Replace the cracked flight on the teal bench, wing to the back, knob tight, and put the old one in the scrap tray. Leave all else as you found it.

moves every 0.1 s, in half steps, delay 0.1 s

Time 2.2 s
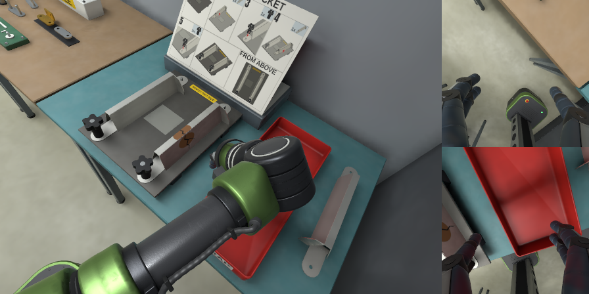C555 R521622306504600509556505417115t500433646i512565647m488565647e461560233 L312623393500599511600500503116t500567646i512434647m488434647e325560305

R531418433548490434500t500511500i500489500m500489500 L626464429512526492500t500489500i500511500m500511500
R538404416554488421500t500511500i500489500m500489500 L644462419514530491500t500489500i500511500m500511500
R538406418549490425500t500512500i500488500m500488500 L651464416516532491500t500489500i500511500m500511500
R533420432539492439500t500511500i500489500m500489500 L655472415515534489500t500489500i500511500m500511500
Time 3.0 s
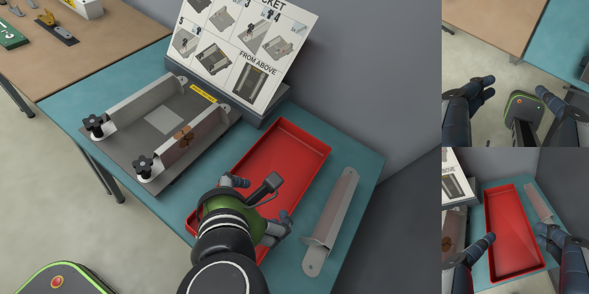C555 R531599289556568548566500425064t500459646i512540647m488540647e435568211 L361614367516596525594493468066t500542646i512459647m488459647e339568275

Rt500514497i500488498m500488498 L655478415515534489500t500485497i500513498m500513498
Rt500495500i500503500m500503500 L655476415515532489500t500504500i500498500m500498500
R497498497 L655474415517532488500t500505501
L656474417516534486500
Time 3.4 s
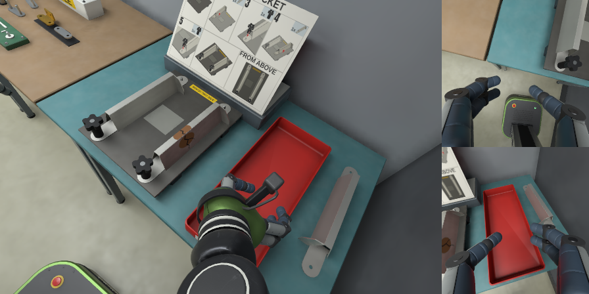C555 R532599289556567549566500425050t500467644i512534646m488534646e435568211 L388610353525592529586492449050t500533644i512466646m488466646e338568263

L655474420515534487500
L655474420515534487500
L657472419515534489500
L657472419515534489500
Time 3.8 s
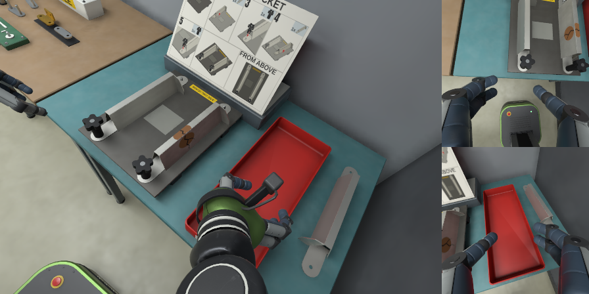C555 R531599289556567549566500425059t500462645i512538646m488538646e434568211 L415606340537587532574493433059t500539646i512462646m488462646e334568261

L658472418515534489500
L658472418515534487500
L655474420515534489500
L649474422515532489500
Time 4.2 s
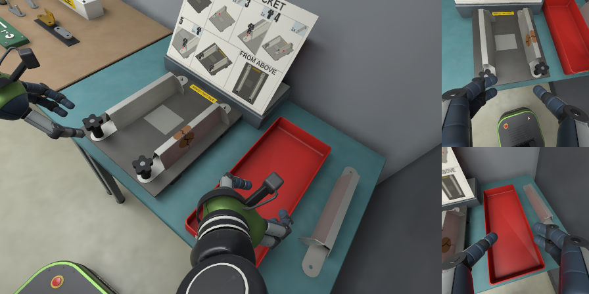C555 R531599289556567548566500425059t500461645i512538646m488538646e434568211 L438602328546583532561496421059t500539646i512462646m488462646e337568268

L627478433511528490500
L599482449510522491500
L561488469
L530492484
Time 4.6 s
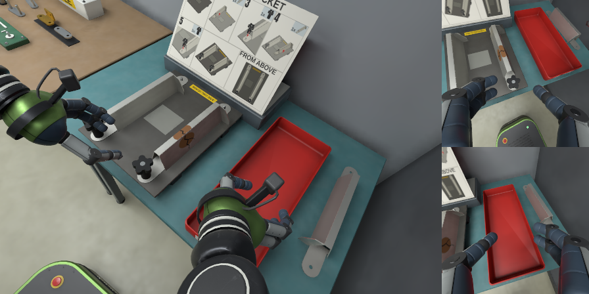C555 R532599289556567549566500425059t500461645i512538646m488538646e434568211 L461598316555578529547499412059t500539646i512462646m488462646e347568274

hold
L499498498500502500500
hold
hold
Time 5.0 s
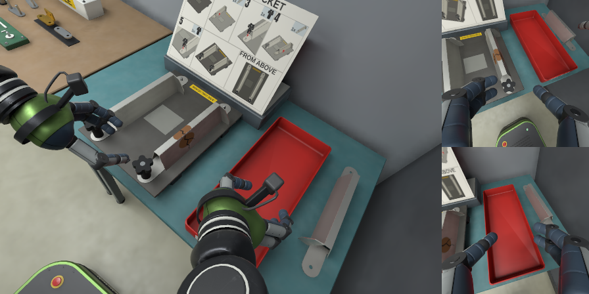C555 R531599289556567549566500425059t500461645i512538646m488538646e434568211 L465597314557577529545500411059t500539646i512462646m488462646e349567275

L498498501
hold
hold
L496496499
hold
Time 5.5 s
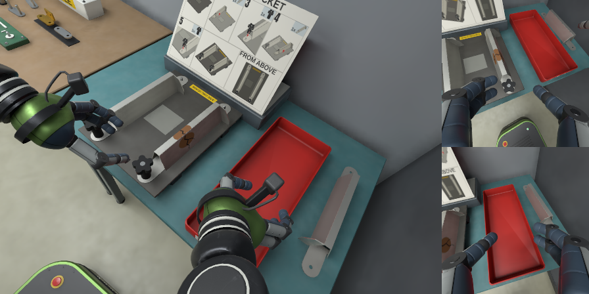C555 R532599289556567549566500425059t500461645i512538646m488538646e434568211 L465597314557577528544500410059t500539646i512462646m488462646e349567275

hold
R496498499
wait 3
B501499500
B508495500
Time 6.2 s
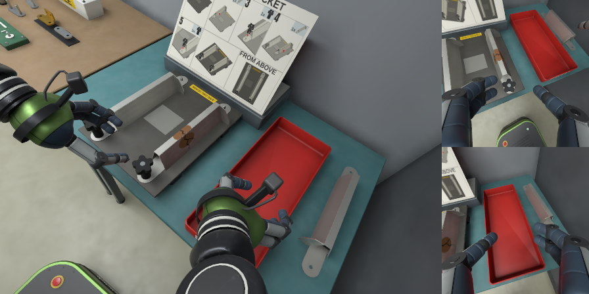C555 R531599289556567549566500425059t500461645i512538646m488538646e434568211 L465597314557577528544500410059t500539646i512462646m488462646e349567275

B520488500
B533480500
B543474499
R515508506 B548471499
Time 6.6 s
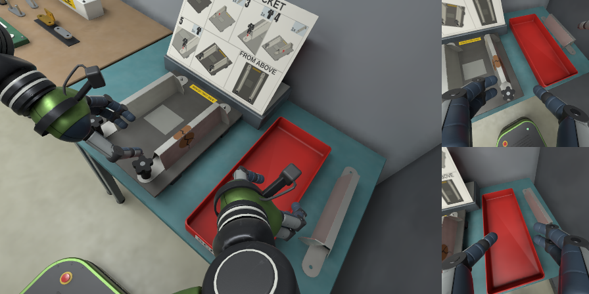C555 R540598293556567549566500425059t500461645i512538646m488538646e442568214 L473596318558576529544500410059t500539646i512462646m488462646e357567279

B549471499
B545473500
B538478500
B526484500
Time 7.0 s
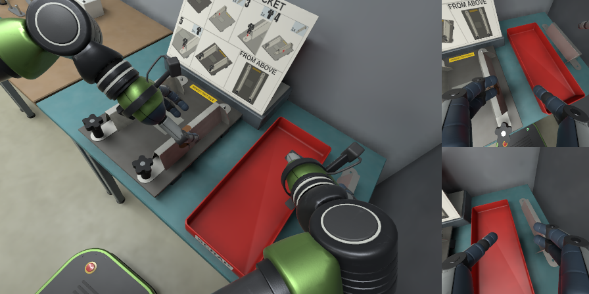C555 R562600303556568548566500425059t500461645i512538646m488538646e463568225 L495597329557577528544500410059t500539646i512462646m488462646e378567289

B512493500
hold
hold
hold
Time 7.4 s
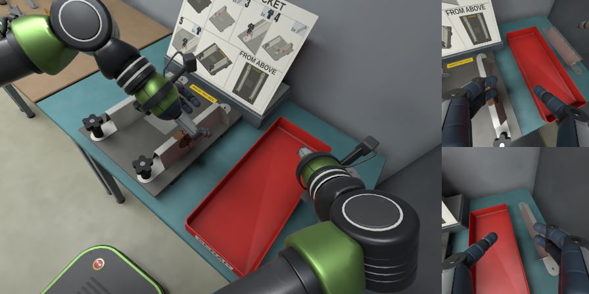C555 R567599306556567548566500425059t500461645i512538646m488538646e469568228 L501597331557577528544500410059t500539646i512462646m488462646e384568292

hold
hold
hold
hold
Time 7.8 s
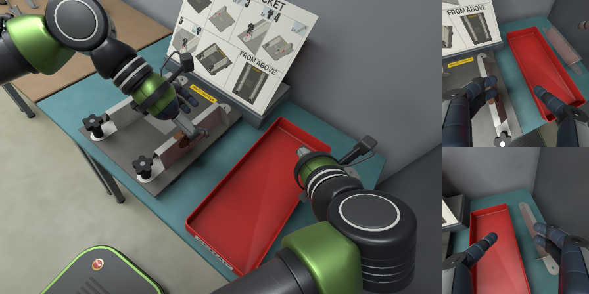C555 R567599306556567548566500425059t500461645i512538646m488538646e470568228 L501597332557577528544500410059t500539646i512462646m488462646e385567292

hold
hold
hold
hold
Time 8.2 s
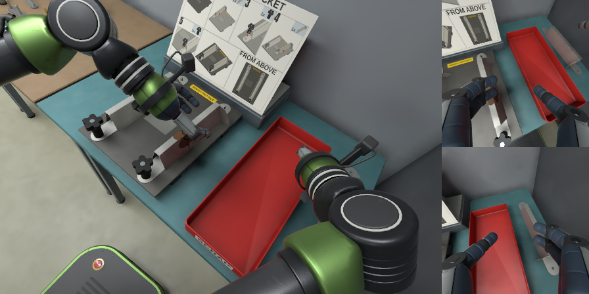C555 R567599306556567549566500425059t500461645i512538646m488538646e470568228 L501597331557577528544500410059t500539646i512462646m488462646e385567292

hold
R488508496500496500500 L482512496495498510500
R473516490500494500500 L459526490488496521500
R451532478500486500500 L429548481480494536500
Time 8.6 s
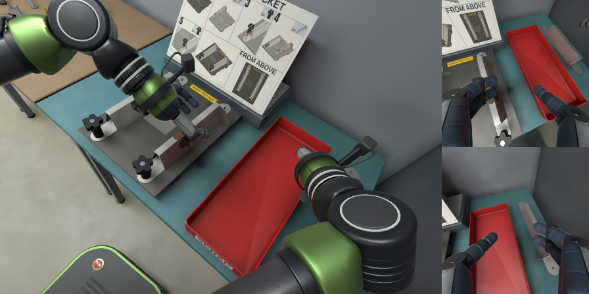C555 R567599306556567549566500425059t500461645i512538646m488538646e470568228 L500597331556578528544500410059t500539646i512462646m488462646e385567292

R431542470500482500500 L406562476473490547500
R417554466500478500500 L391574475468488557500
R417554466502478499500 L386580474467488559500
R432546472502480499500 L391580477466490557500
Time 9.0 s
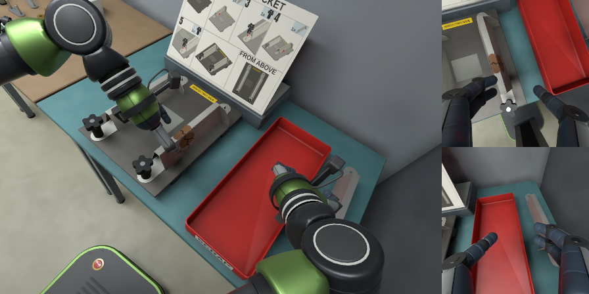C555 R555607301550567554574500432059t500461645i512538646m488538646e463568225 L484609327530594516550499413059t500539646i512462646m488462646e383568292

R451534480500486500500 L405578479471490552500
R473518488500492500500 L431564483479492538500
R485508494 L458546488489496523500
L479526494495498510500
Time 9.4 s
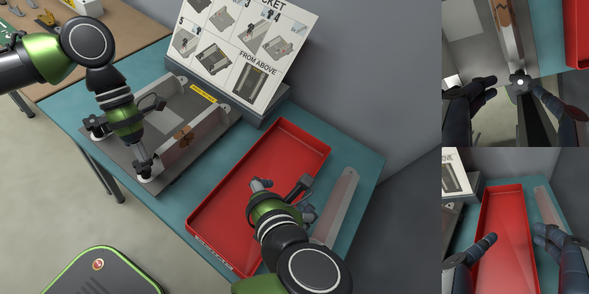C555 R548613298546567559579500438059t500461645i512538646m488538646e456567222 L468622324503600502555500416059t500539646i512462646m488462646e383568292

hold
hold
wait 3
L499500498
hold
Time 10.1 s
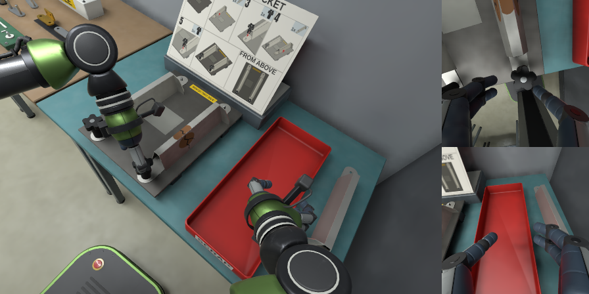C555 R547613298546567559579500439059t500461645i512538646m488538646e456567222 L467624323500600500555500417059t500539646i512462646m488462646e383568292

L499500498
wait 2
L499508498
L497518499498502501500
L498522501
L497518503
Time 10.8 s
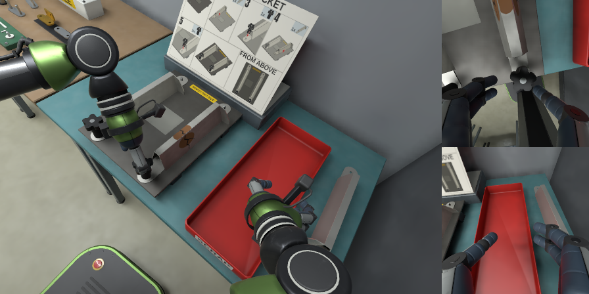C555 R547613298546567559579500439059t500461645i512538646m488538646e456567222 L467625323500600500555500416059t500539646i512462646m488462646e384568293

hold
L497504503
L504500505
L511500507
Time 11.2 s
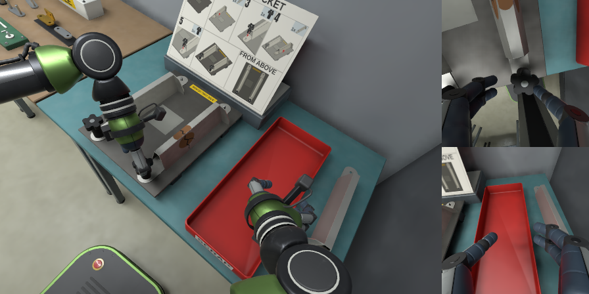C555 R547613298546567559579500439059t500461645i512538646m488538646e456567222 L467628324500600499554499416060t500539646i512462646m488462646e384568293

L522500516
L528498527
R500500500 L521498544
L506498557
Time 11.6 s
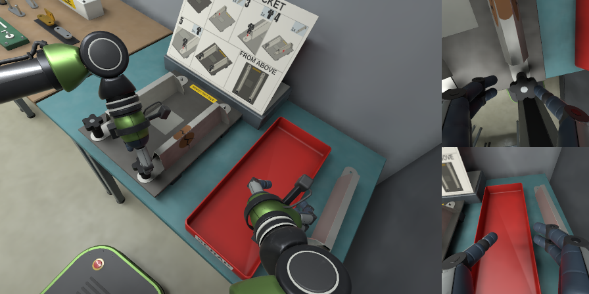C555 R547613298546567559579500439059t500461645i512538646m488538646e456567222 L470628326500600499554499416060t500540646i512462646m488462646e388567295

L481500557
L461500547
L442500523t500497499
L434500498t500496499
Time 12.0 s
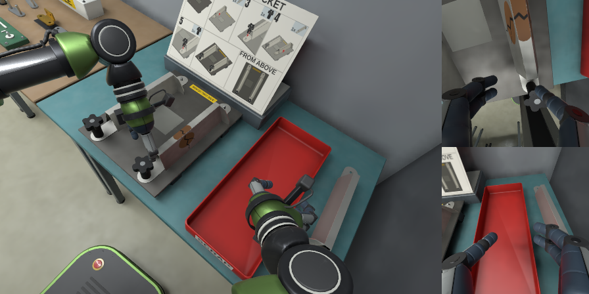C555 R548613298545567559579500439059t500461645i512538646m488538646e456567222 L469628335500600499554499416062t500542646i512462646m488462646e390566299

L440500471t500496500
L455500452
L480500439
L505500437
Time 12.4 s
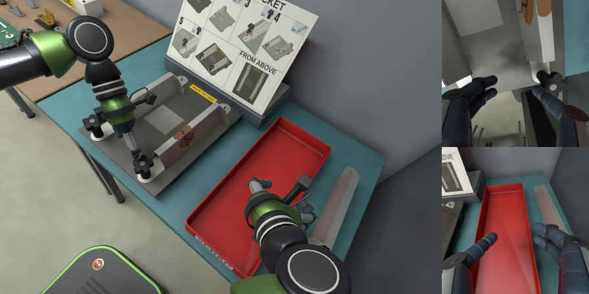C555 R547613298546567559579500439059t500461645i512538646m488538646e456567222 L460628333500600499555499416056t500536645i512462646m488462646e383568294

L534500449t500504500
L551500464t500505501
L560500491t500506501
L561498518t500506501
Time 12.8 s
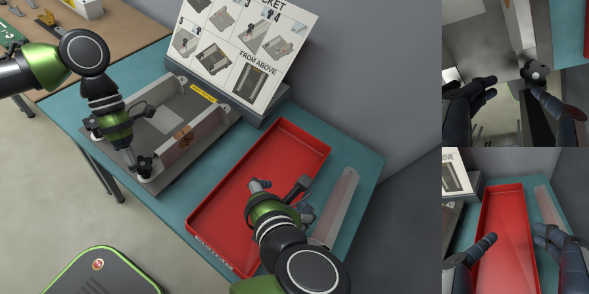C555 R547613298546567559579500439059t500461645i512538646m488538646e456567222 L463628324499600499554500416056t500535645i512462646m488462646e382568292

L545498542t500505500
L525498557
L497498560
L472498556t500498500
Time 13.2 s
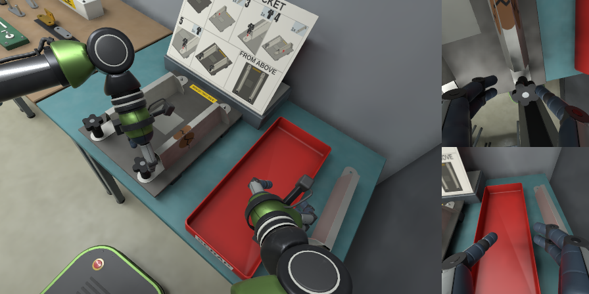C555 R548613298546567559579500439059t500461645i512538646m488538646e456567222 L471628329500600499554499416064t500543646i512462646m488462646e390567297

L449498536t500496500
L437500514t500494500
L434502486t500493500
L443502460
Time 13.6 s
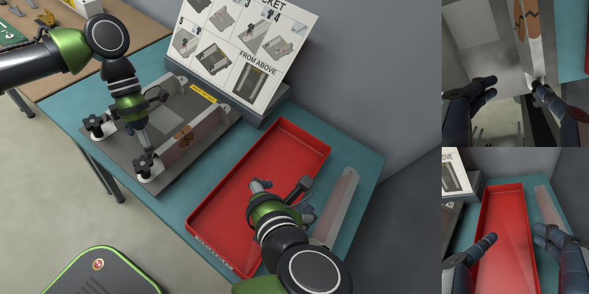C555 R548613298545567559579500439059t500461645i512538646m488538646e456567222 L466627336501600499555499416062t500541645i512462646m488462646e388567298

L464500442t500498500
L491500435
L520500441
L542500455t500504501
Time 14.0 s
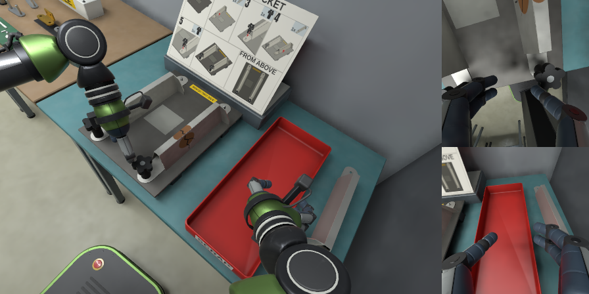C555 R547613298546567559579500439059t500461645i512538646m488538646e456567222 L459627329500600499555499416055t500535645i512462646m488462646e381568292

L556500479t500505501
L561500505t500506501
L554498531t500505500
L537498549t500503500
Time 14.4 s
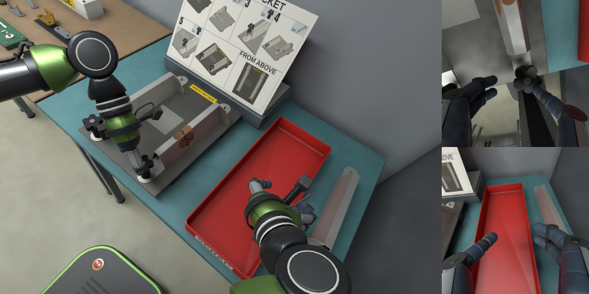C555 R547613298546567559579500439059t500461645i512538646m488538646e456567222 L467627324500600499554500416059t500539646i512462646m488462646e384567293

L511498559
L484498560t500499500
L459500547t500497500
L442500528t500496500
